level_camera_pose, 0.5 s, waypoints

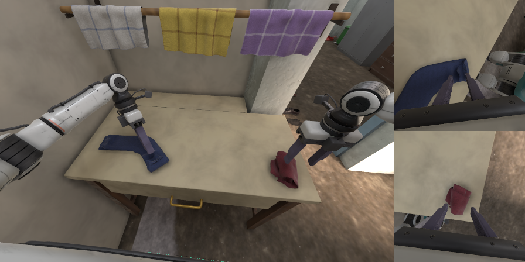R 356 451 262, -1 100 0, 99 1 -10, 71. L -194 491 340, 27 90 -35, 55 -44 -71, 40. Base. Head 6 49. Camera 1339, 0 75 66, 100 0 0
R589613315499600500599501490071 L451623335527590465555456429040 B500500500 E500500

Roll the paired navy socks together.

L454622332506599491561489422046
